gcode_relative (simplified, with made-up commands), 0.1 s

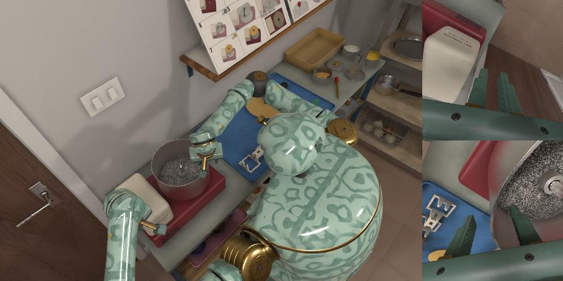R 432 11 191, 20 -19 -96, 68 73 0, 52. L 388 365 287, 20 3 -98, -16 99 0, 16. Base. Camera -19 408 1078, 45 -42 -79, -76 -65 -8

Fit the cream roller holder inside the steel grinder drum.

T1 G91 G1 X0.0 Y0.0 Z0.0 A0.0 B0.0 C0.0 S55.7
